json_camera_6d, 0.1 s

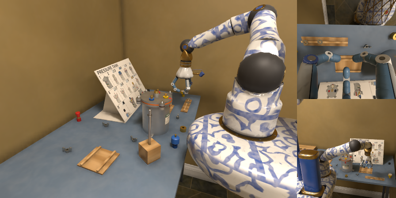R 196 -36 968, -1 93 37, -76 23 -60, 32, tips 0 -24 133, 21 12 133, -21 12 132. Base. Camera 453, 0 -93 -38
{"arm": {"position": [0.196, -0.036, 0.968], "rotation": [0.646, 0.291, -0.706, -0.763, 0.229, -0.604], "gripper": 0.032, "thumb": [0.000, -0.024, 0.133], "index": [0.021, 0.012, 0.133], "middle": [-0.021, 0.012, 0.132]}, "base": [0.000, 0.000, 0.000]}

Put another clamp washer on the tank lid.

{"arm": {"position": [0.224, -0.024, 1.027], "rotation": [0.633, 0.301, -0.714, -0.774, 0.234, -0.588], "gripper": 0.032, "thumb": [0.000, -0.024, 0.133], "index": [0.021, 0.012, 0.132], "middle": [-0.020, 0.012, 0.132]}, "base": [0.000, 0.000, 0.000]}
